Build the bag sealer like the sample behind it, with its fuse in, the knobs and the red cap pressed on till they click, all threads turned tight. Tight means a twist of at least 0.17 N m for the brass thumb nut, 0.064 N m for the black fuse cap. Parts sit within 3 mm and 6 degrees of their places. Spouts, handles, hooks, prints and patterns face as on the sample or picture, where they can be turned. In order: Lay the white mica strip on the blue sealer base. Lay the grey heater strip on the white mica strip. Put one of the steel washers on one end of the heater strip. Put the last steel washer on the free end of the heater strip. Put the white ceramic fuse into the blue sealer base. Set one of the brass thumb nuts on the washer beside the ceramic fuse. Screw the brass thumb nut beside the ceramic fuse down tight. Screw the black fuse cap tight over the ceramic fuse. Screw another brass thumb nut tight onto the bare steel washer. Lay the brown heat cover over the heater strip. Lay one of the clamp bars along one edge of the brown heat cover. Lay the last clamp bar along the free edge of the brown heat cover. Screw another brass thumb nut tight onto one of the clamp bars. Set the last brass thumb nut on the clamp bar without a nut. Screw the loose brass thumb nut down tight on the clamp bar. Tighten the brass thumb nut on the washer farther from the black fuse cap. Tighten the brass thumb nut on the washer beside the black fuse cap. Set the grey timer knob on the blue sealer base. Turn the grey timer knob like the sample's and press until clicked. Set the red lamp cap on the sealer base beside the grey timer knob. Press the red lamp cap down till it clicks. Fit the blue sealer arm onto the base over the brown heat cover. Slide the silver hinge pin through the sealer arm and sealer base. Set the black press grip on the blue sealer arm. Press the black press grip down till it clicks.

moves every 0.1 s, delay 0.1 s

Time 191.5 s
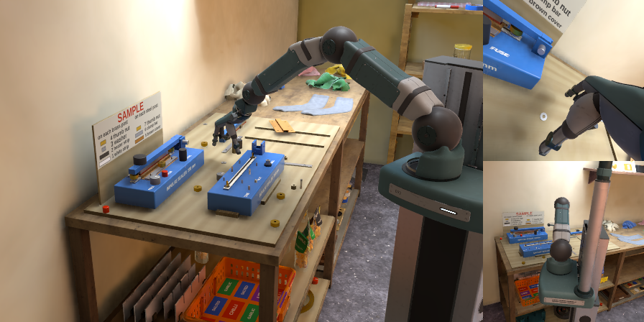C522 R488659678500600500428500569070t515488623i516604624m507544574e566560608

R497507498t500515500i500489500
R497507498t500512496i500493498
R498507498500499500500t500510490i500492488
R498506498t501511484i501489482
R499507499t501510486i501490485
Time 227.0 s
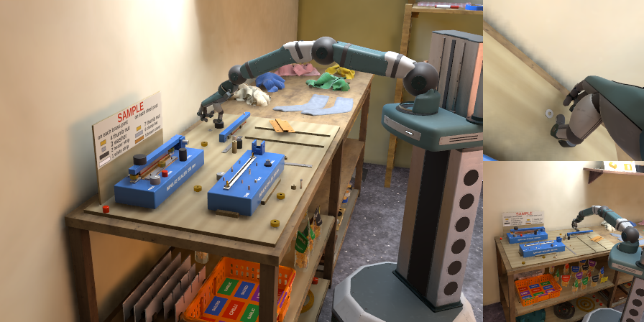C522 R470667766500600500408500539012t517528606i518566607m506543574e575585725

R499515498
R500512500
R500508500
R500504500
hold
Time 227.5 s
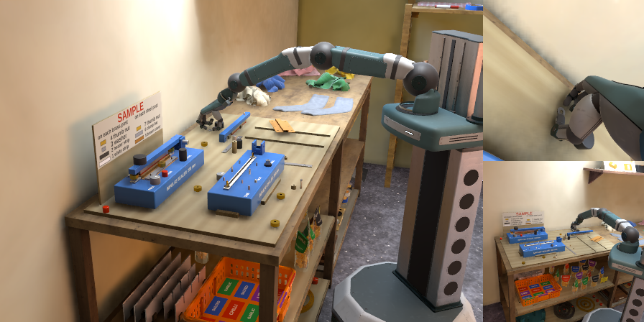C522 R470674764500600500408500538012t517528606i518566607m506543574e574589725

hold
hold
Ri499500501
R500501500
hold
R500502500
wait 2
Rt500505500i500496501
hold
Ri501495500
Ri501495500
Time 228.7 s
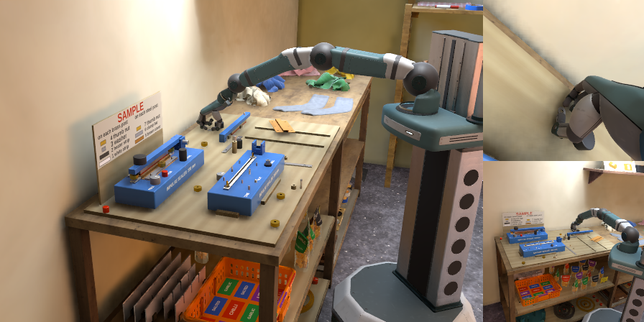C522 R469674764500600500408500539006t517532606i518563608m506543574e574590725

Rt501501500i501495500
Rt500498500i500495500
Rt500499499i500499499
Rt500502498i500498498m500500497
hold
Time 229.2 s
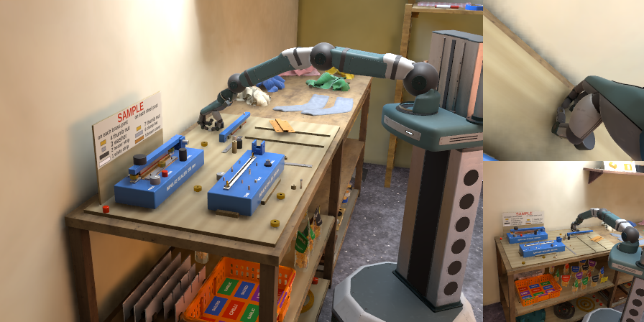C522 R469674764500600500408500539005t517531606i518559607m506543574e574590725

Rt500503499i500497499m500500497
Rm500500497
Rm500500497
Rm500500497
R500494496500499500500
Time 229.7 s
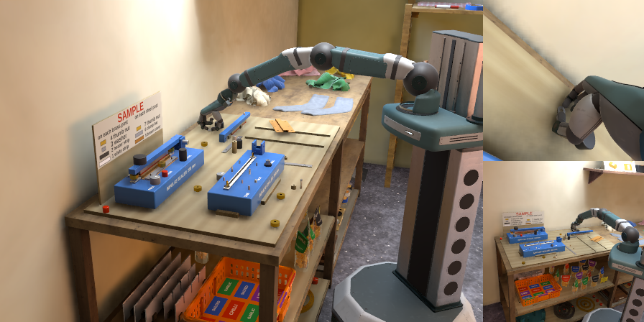C522 R469674764500600500408500538004t518533606i518560607m506544569e574590725

R502483488m500500497
R504477475500497500500
R506479459500494500500t500501499m500501498
R506485449500493500500i500497499m500501500
R506490445500492499500m500500502
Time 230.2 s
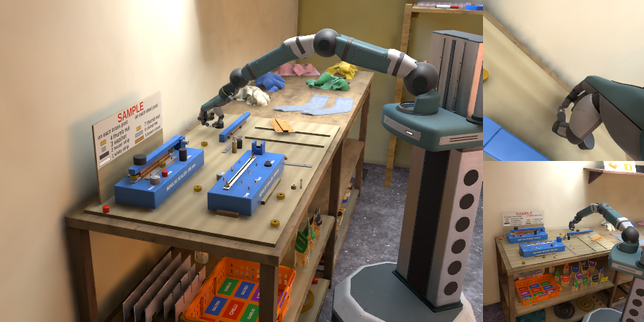C522 R471666751499600500405499533004t518533606i518560608m506544565e575577720

R507492444500492499500
R507493443500492500500
R507493443500492500500
R507493442500492499500
R506493443499492499500
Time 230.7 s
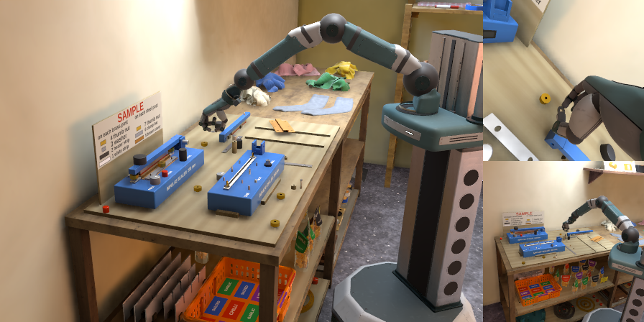C522 R475662722499600501402499518004t518533606i518560608m506544567e577563708

R506493443500491500500
R507493442500491500500
R507493442500491499500
R507493442500491499500
R507494443500491500500
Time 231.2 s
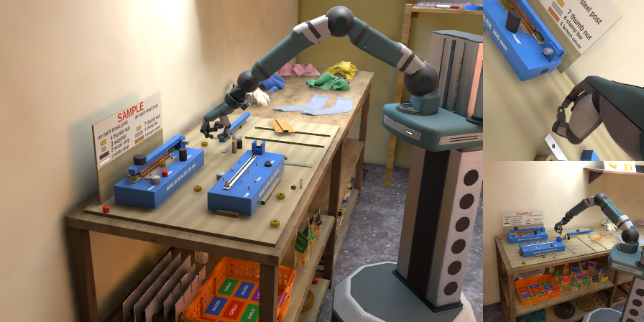C522 R479658693500600500400500502004t518533606i518560608m506544567e580556695

R506493443500491500500
R507493443500491500500
R507493443500491500500
R507493443500491500500
R507492442500491500500
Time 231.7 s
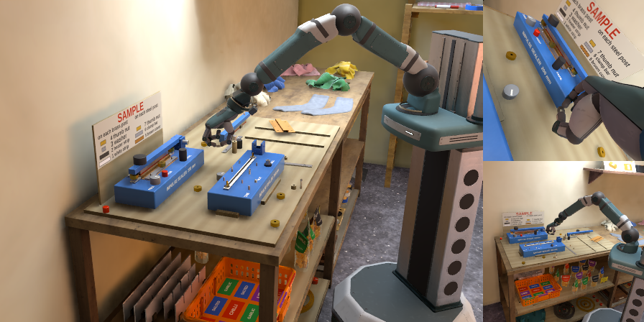C522 R482655663500600500401500485004t518533606i518560608m506544567e583553683

R508493442500491500500
R508493442500491500500
R507493443500491500500
R507493443500491500500
R508493443500491500500
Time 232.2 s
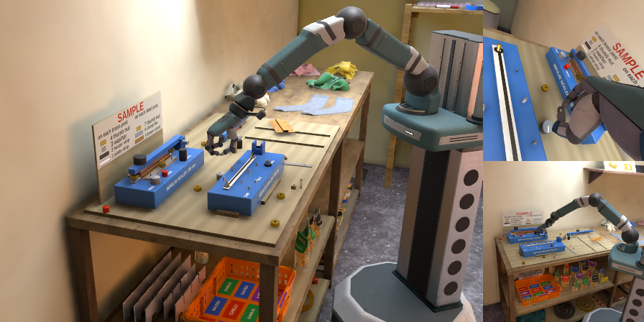C522 R486651634500600501405500468004t518533606i518560608m506544567e585554672

R508493443499492500500
R508493442499492500500
R508496443500492500500
R507499444500492500500
R506506453500493500500
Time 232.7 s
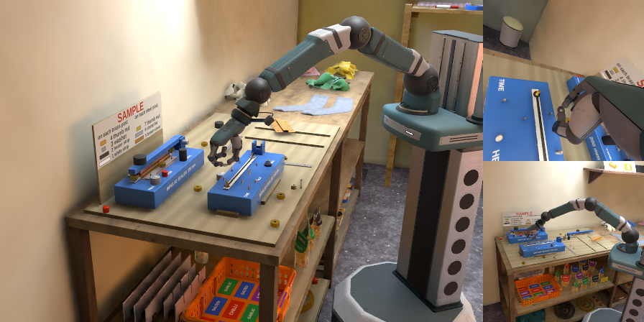C522 R490648604500600500411501454004t518533606i518560608m506544567e586559660

R505516468500495500500
R503517482
R501509492
R501502498499500501500m500500501
Rt499500500
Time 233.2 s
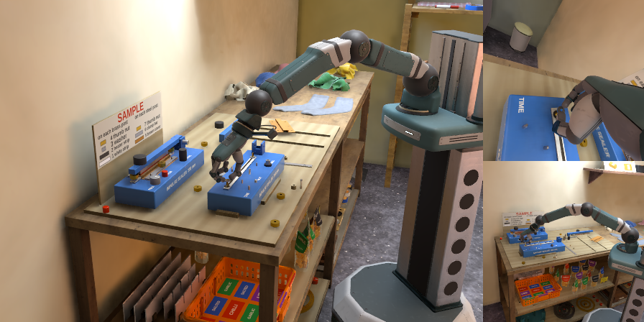C522 R491653592500600501414501448004t518533606i518560608m506544567e584568652

R500499500
hold
hold
R500501501
R499501502
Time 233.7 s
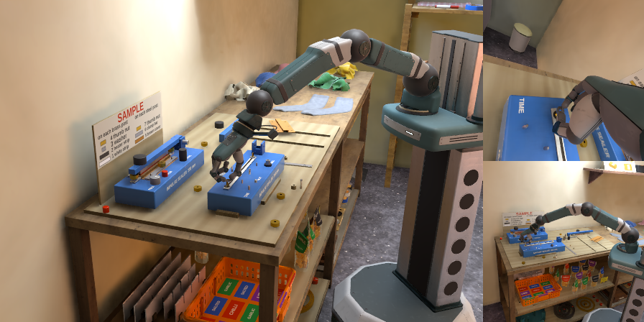C522 R491653592500600500414500448004t517532607i518559608m506544568e585568652

Rt500502499i500497498
hold
hold
R498500500
R498500501
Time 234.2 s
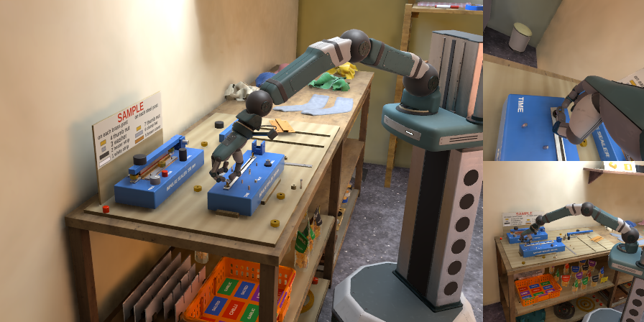C522 R491653592500600500414500448004t517532607i518559607m506544568e584568653

R498500501
hold
hold
R500501500
R500503500
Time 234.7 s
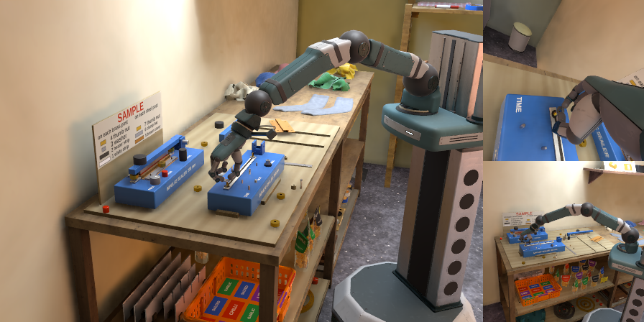C522 R490653592500600500414500449004t517532607i518559607m506544568e584569653

R500504500
R500504500
hold
hold
hold
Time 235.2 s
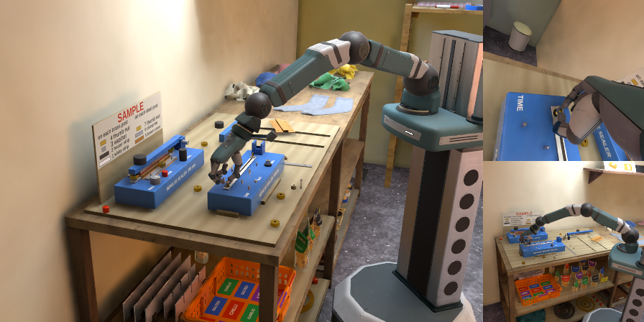C522 R490655593500600500414500449004t516532607i518559607m506544568e584569652

R500500500
R501501500t501502499i500498500
R501502500
R500503500
R499505500
R499505501
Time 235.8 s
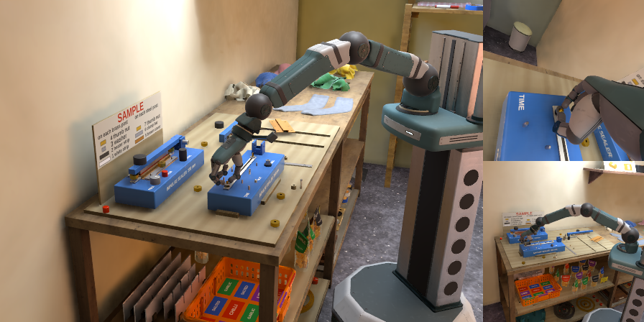C522 R491656593500600500414500448004t517533607i518559608m506544568e584569652

R500503500
hold
hold
hold
Rt500501499i500499499
Rt501500500i500499500
